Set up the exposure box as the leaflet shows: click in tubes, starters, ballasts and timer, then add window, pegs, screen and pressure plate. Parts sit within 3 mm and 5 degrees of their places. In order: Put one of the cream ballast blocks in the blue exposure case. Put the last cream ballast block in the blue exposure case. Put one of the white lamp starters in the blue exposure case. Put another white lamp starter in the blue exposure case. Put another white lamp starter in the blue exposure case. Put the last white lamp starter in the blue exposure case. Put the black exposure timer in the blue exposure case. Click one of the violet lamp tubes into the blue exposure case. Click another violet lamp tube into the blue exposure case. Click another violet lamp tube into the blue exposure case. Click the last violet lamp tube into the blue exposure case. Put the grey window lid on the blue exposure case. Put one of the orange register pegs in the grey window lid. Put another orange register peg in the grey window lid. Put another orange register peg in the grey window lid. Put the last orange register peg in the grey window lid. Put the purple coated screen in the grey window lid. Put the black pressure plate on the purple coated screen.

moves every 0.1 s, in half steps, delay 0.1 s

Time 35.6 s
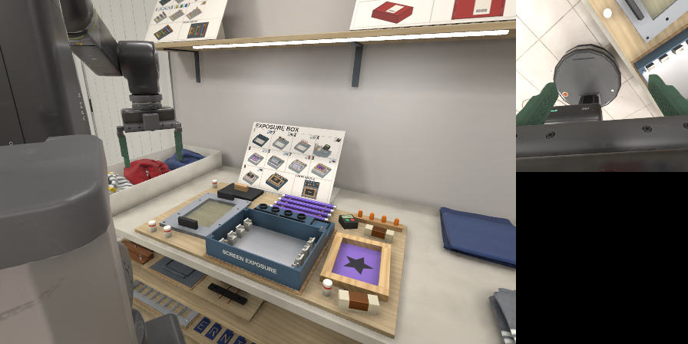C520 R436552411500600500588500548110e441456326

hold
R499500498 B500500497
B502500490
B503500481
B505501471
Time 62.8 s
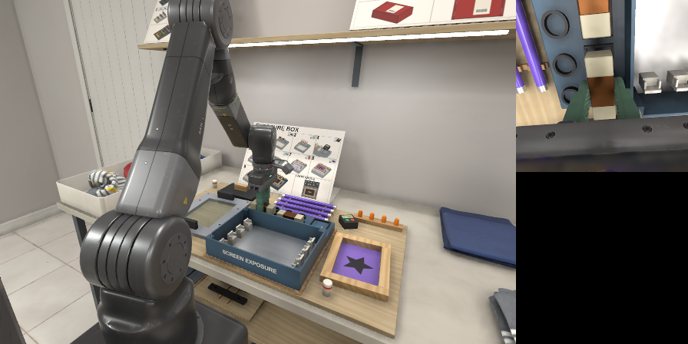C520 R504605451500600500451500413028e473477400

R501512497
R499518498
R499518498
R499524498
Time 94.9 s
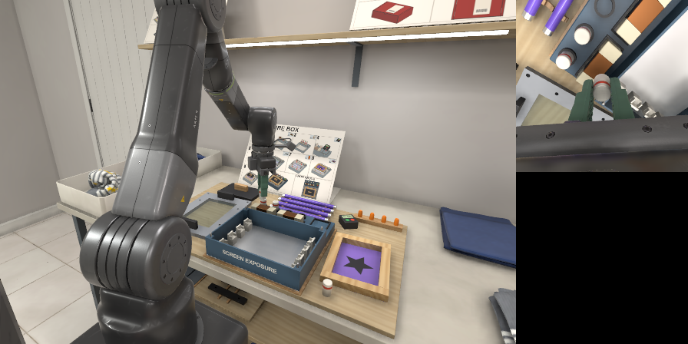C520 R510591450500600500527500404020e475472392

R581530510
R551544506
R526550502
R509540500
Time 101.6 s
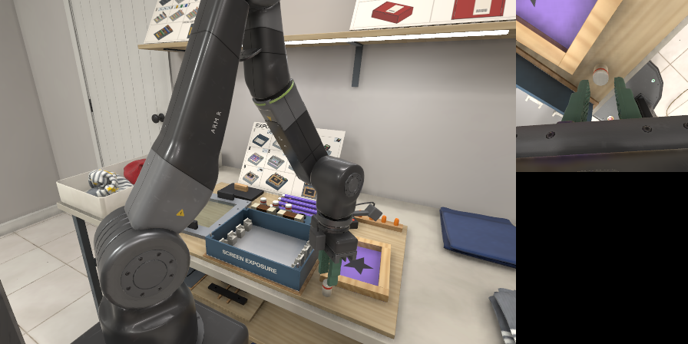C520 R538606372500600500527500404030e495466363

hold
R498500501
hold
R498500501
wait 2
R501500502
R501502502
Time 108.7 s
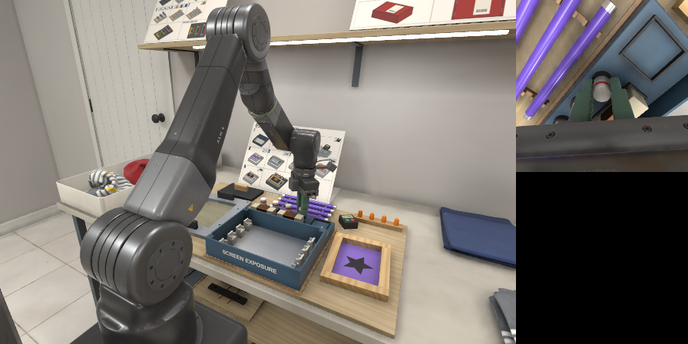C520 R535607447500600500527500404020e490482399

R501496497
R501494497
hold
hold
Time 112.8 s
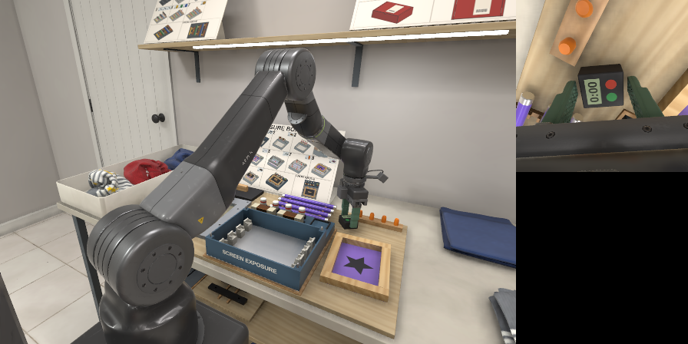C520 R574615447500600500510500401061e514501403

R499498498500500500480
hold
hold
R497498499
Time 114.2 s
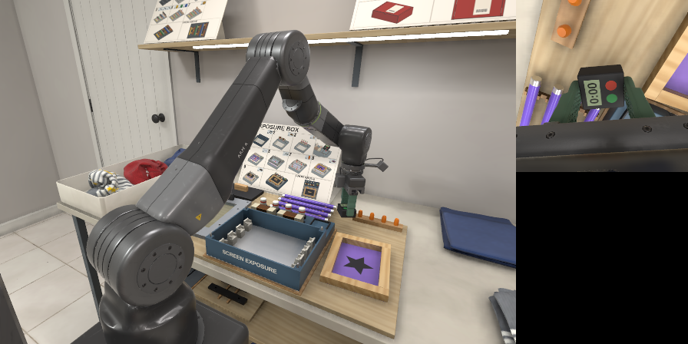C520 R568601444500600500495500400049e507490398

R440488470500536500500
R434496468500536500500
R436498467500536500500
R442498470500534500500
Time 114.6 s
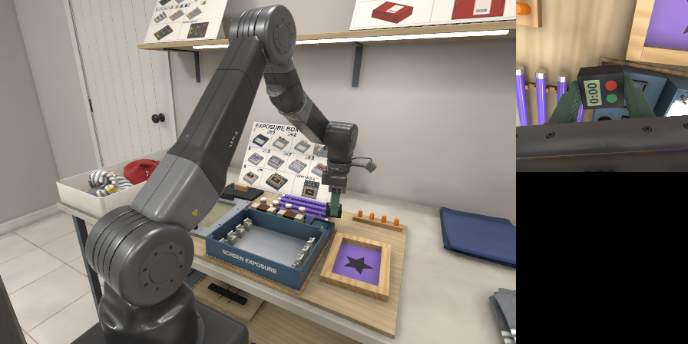C520 R555600438500600500469500405049e499482393

R452500476500532500500
R467506482500524500500
R480512488500516500500
R490516494
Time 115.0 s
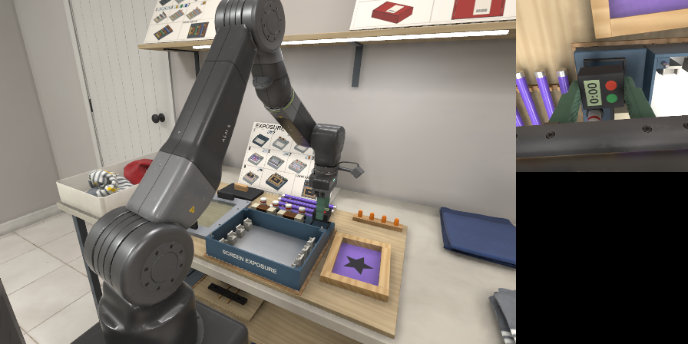C520 R548602434500600500452500412049e496479391

R496516497
R499508498500500500500
hold
R499498498
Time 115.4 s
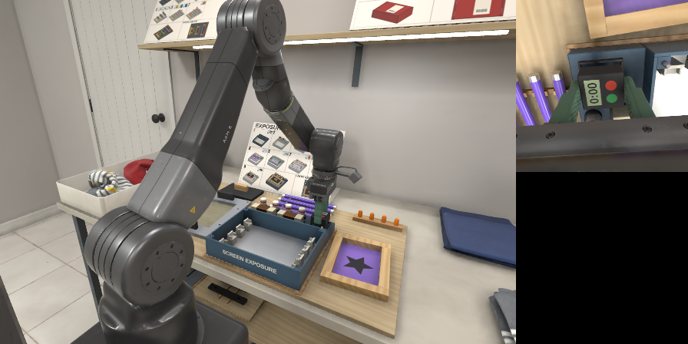C520 R547604434500600500451500413049e496480392

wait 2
R497502499
R497506499
R499510498
R500512500
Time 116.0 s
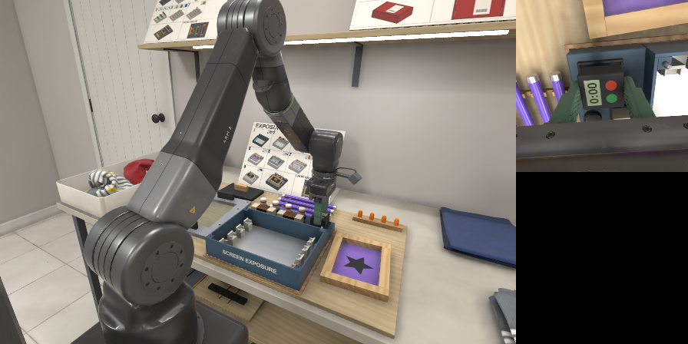C520 R547605434500600500451500413049e497480393

R500514500
R499516498
R499522498
R499528498
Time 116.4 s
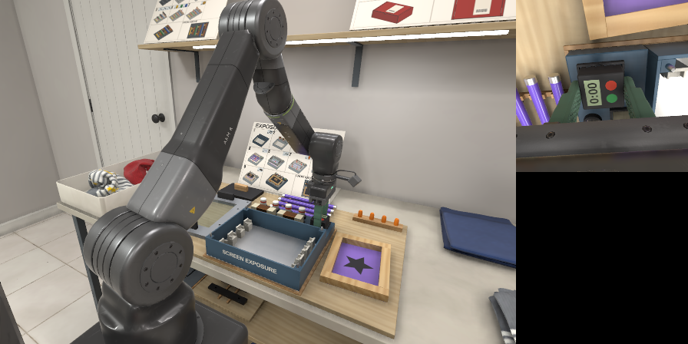C520 R547607434500600501451501413049e497481394

R499530498
R499530498
hold
hold
R499518498
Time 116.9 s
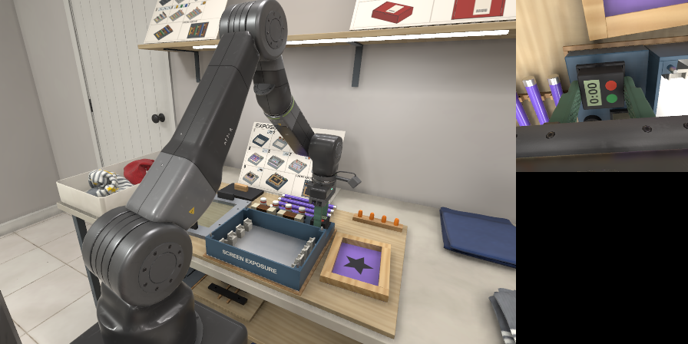C520 R547607434500600500451500413049e498482394

R499506498
R499500498
R499496498
hold
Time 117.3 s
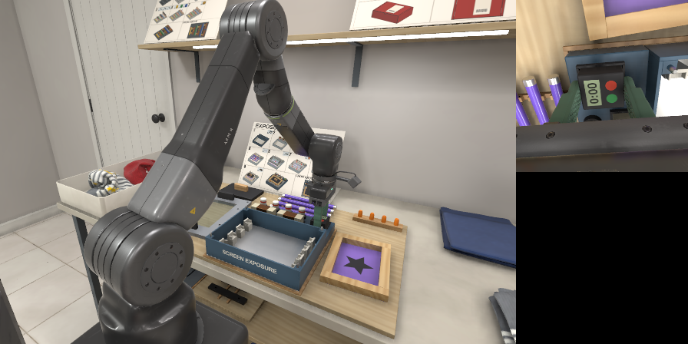C520 R547607434500600500451500413049e497481394

R499494498
hold
hold
R499496498500500500510
R499498498500500500509
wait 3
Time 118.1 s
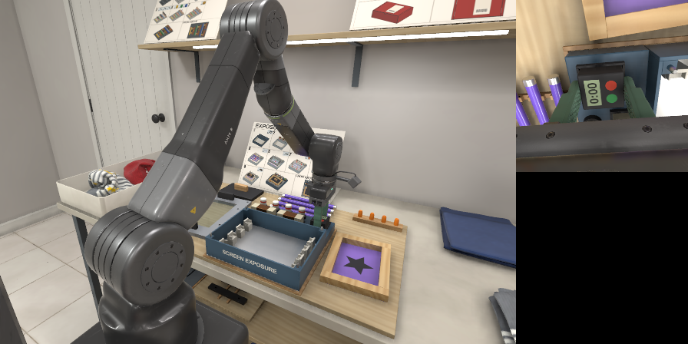C520 R547607434500600500451500413058e497481394

hold
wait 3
R497492499
R497480499
R499458503
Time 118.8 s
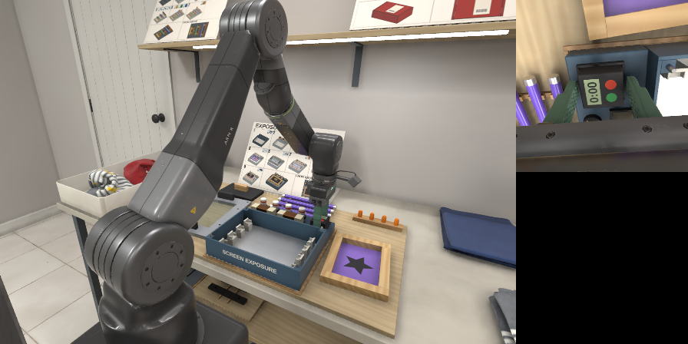C520 R547606434500600500451500413058e497480393

R500442512500500500466
R497444531
R498456554
R499474576
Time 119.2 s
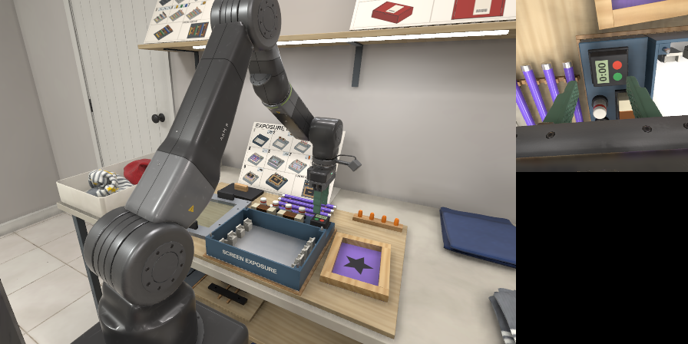C520 R547595441500600500451500413039e493478392

R497490593
R496498600
R496498600
R496498600
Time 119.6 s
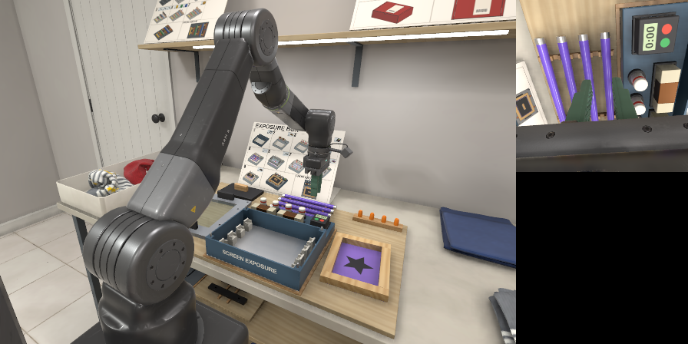C520 R547593462500600500451500413024e494486403

R497500598
R498500586
R497498568
R497498543
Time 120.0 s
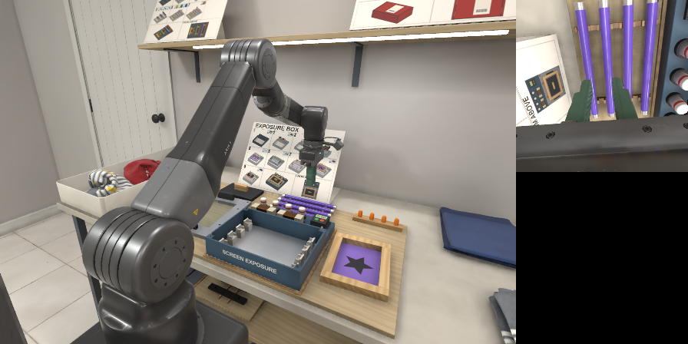C520 R547593480500600500451500413024e494497414

R498498522
R501498506
hold
hold
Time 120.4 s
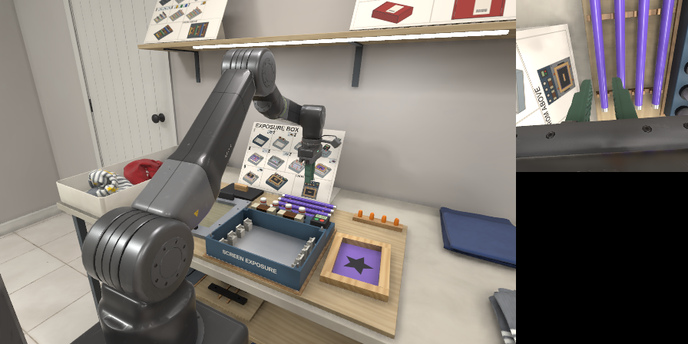C520 R547593484500600500451500413024e494499415

hold
R499508498
R502522499
R502546499
R502566499
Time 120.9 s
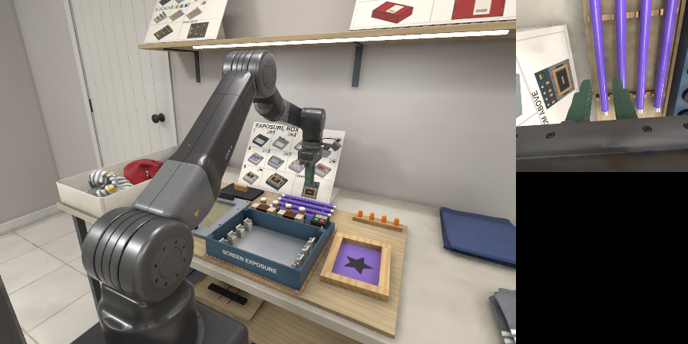C520 R547599484500600500451500413024e495502417

R502576499
R502572499
R499554498
R499532498
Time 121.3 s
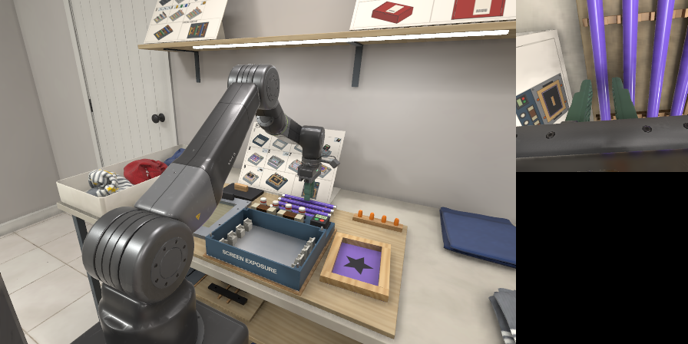C520 R547614484500600500451500413024e497509421

R499512498
hold
R499498498
R499498498500500500485
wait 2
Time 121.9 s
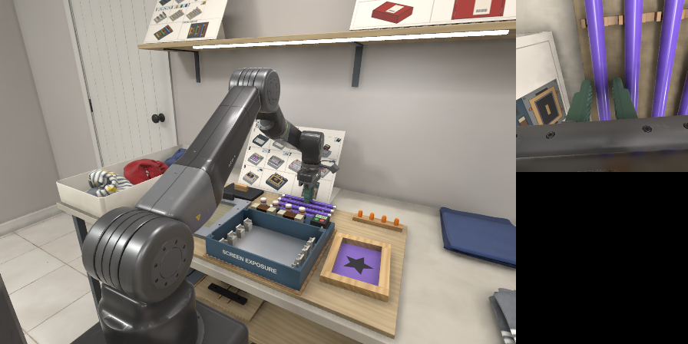C520 R547615484500600500451500413024e497510421

hold
hold
hold
R499498498500500500494
R499498498500500500504
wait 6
R499490498
R498476497
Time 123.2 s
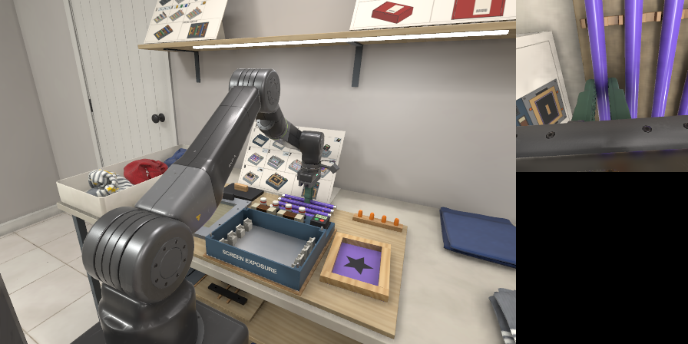C520 R547615484500600500451500413015e497509421

R496450493
R491430484
R481418465
R470416446
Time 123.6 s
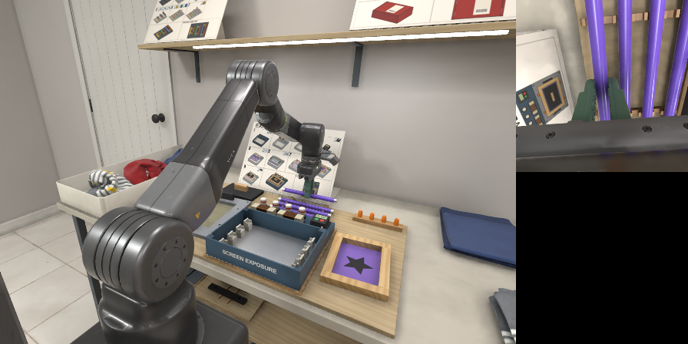C520 R546604481500600500451500413015e495500415

R461422430
R455436422
R451456415
R448476407
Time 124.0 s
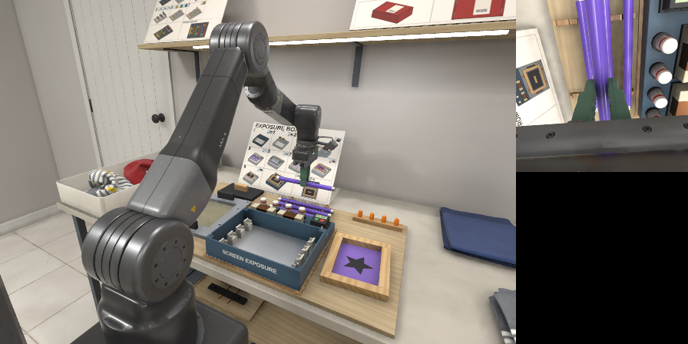C520 R537589467500600500451500413015e487482401

R446490402
R446496402
R444498403
R444498403
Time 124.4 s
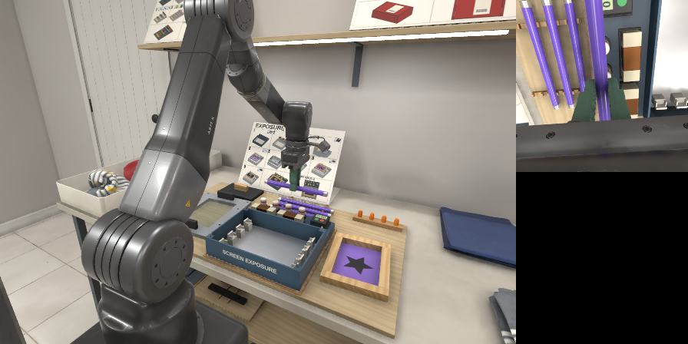C520 R526587446500600500451500413015e479470387

R446498402
R446498402
R447498404
R448498406
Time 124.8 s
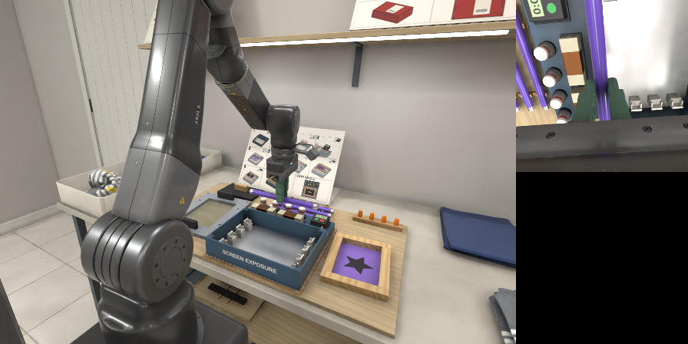C520 R514587425500600500451500413015e472462372

R452498414
R460500428
R475502455
R487504477
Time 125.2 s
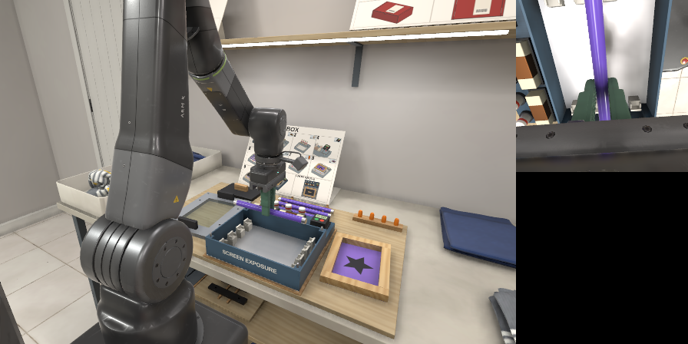C520 R505587408500600500451500413015e466458361

R495508491
R498512497
R500508500
hold
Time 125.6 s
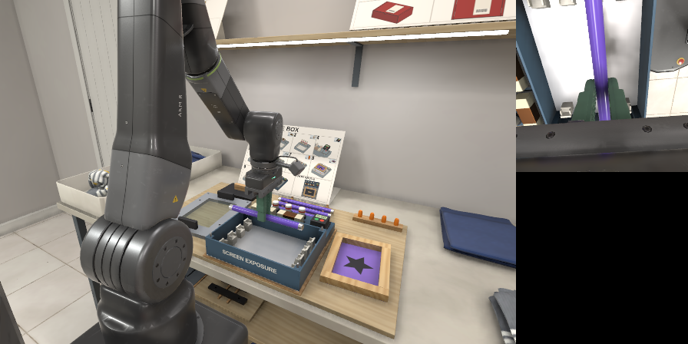C520 R504589407500600500451500413015e466459362

R500500500
hold
hold
R498510501
R498524501
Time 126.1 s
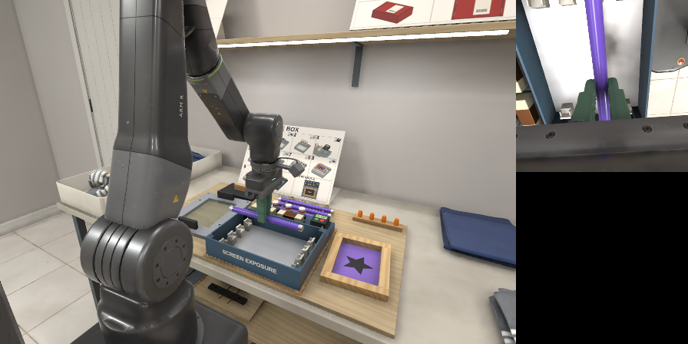C520 R504590407500600500451500413015e467459363

R500544500
R499556498
R499558498
R500550500
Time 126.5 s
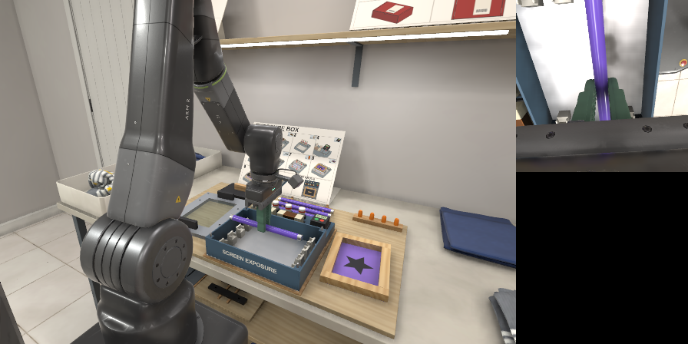C520 R504600407500600500451500413015e471463374

R499538498
R499528498
R499520498
R499518498
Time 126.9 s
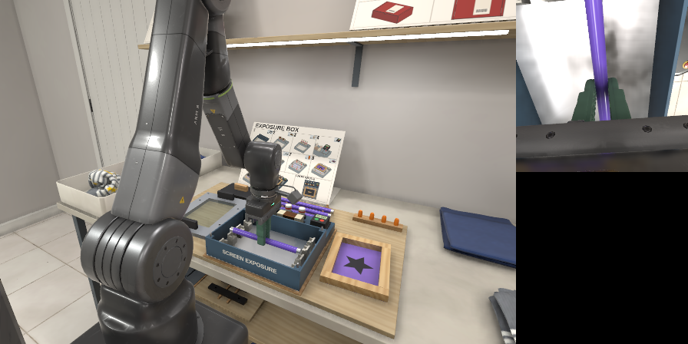C520 R504608407500600500451500413015e474466380

R499520498
R500522500
R500516500
hold
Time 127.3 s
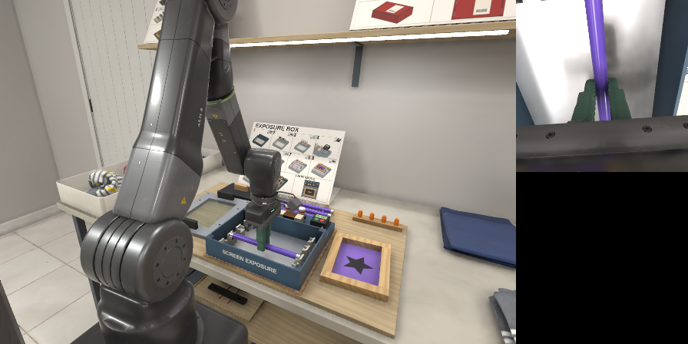C520 R504611407500600500451500413015e476467383

hold
R499508498
R499504498
R499500498
R499496498
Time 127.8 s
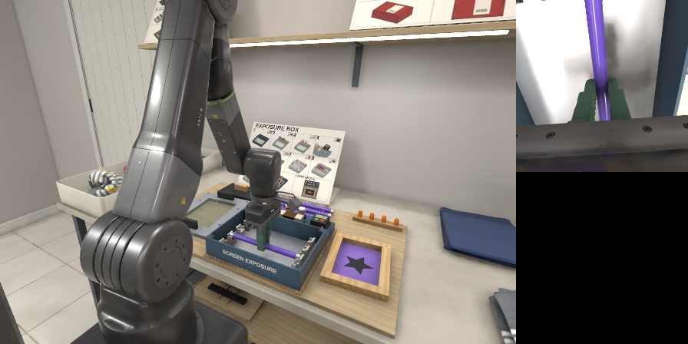C520 R504611407500600500451500413015e475467383

hold
hold
R499498498500500500510
hold
hold
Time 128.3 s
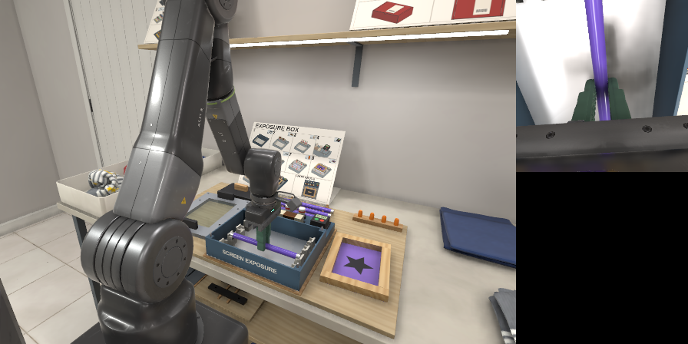C520 R504611407500600500451500413018e475467383

hold
hold
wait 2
R500490500
R500478500
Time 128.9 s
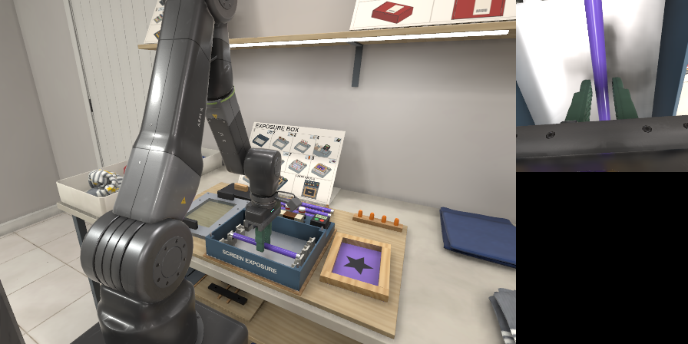C520 R504610407500600500451500413025e475467382

R505452504
R510432513
R520430537
R534444561
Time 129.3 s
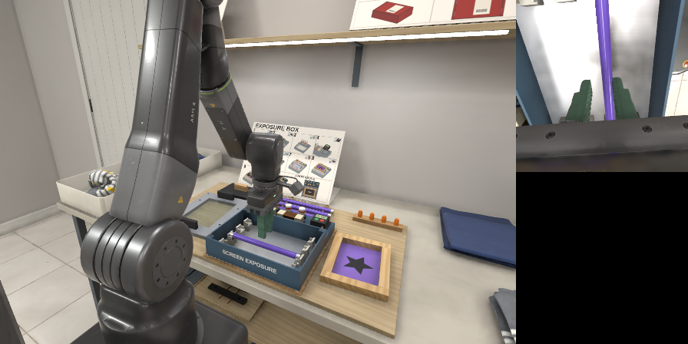C520 R506598411500600500451500413025e471462373

R546468582500500500500
R552488594
R554498598
R556500597
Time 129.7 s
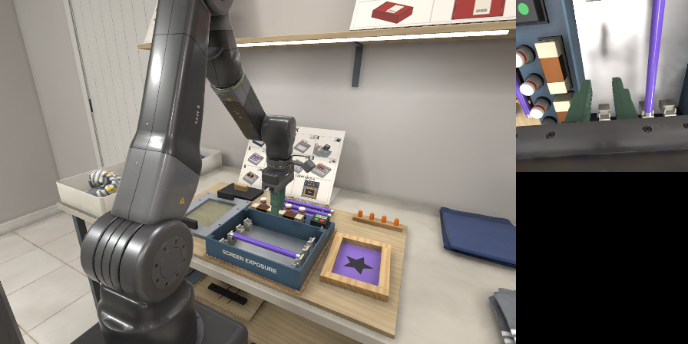C520 R517593430500600500451500413025e476467382

R556500597
R553500596
R553498596
R552498594
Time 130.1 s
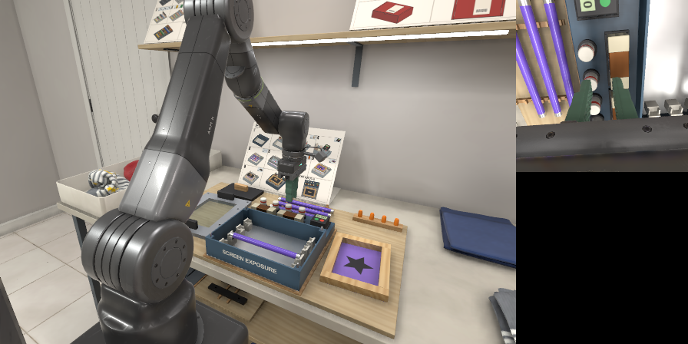C520 R529593452500600499451499413025e484477395

R548500586
R540500572
R527498544
R514498522
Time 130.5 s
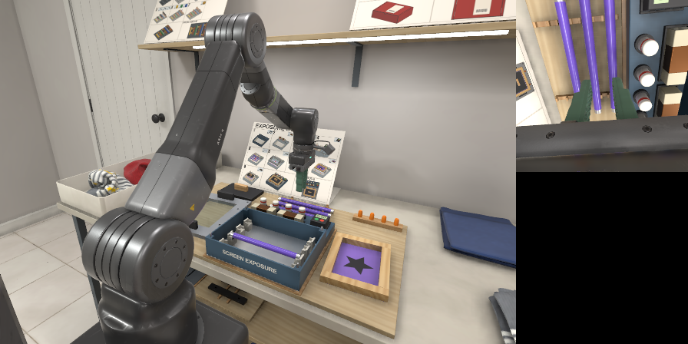C520 R538594467500600499451499413025e489486405

R504498507
hold
hold
R500508500
R500522500
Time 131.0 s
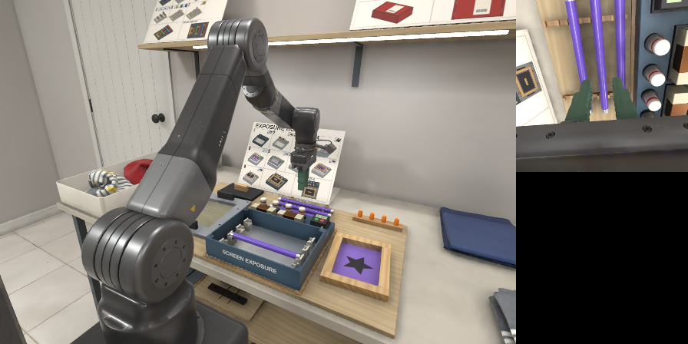C520 R538594468500600500451500413025e489487406

R500546500
R500566500
R500576500
R499572498
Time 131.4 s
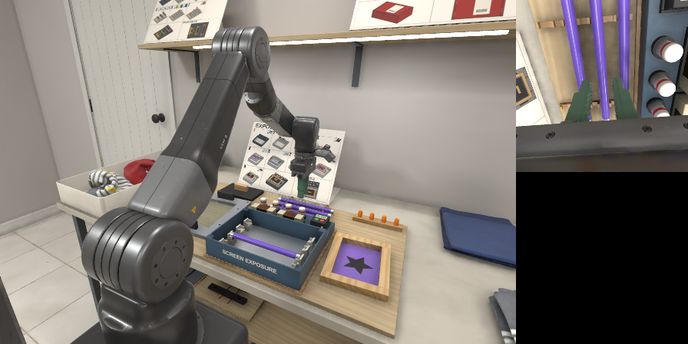C520 R539605469500600500451500413025e492493411

R499552498
R499532498
R499512498
hold
